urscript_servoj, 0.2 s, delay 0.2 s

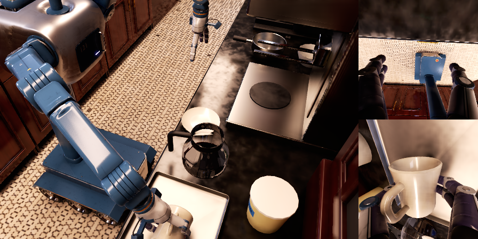R joints 120 31 43 4 -57 147, 721 -493 49, 38 13 -91, -92 -1 -39, 68, tips 0 -45 145, 12 40 147, -12 41 146. L joints 155 0 95 0 -59 90, 546 225 126, 0 0 -100, 0 -100 0, 126, tips 0 75 145, 12 -74 147, -12 -74 147. Torso joints 659. Camera 850 -777 785, -25 65 -72, 93 37 1
servoj([2.0972, 0.5445, 0.7443, 0.0654, -0.9901, 2.5570]) # right
rq_move(117) # right
set_thumb([0.000, -0.045, 0.145]) # right
set_index([0.012, 0.040, 0.147]) # right
set_middle([-0.012, 0.041, 0.146]) # right
servoj([2.7120, -0.0007, 1.6575, 0.0005, -1.0381, 1.5707]) # left
rq_move(0) # left
set_thumb([0.000, 0.075, 0.145]) # left
set_index([0.012, -0.074, 0.147]) # left
set_middle([-0.012, -0.074, 0.147]) # left
set_torso([0.659])

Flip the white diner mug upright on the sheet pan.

servoj([2.1160, 0.5477, 0.7632, 0.0631, -0.9816, 2.5408]) # right
rq_move(148) # right
set_thumb([0.000, -0.012, 0.138]) # right
set_index([0.012, 0.013, 0.142]) # right
set_middle([-0.012, 0.014, 0.141]) # right
servoj([2.7133, 0.0000, 1.6592, 0.0000, -1.0374, 1.5706]) # left
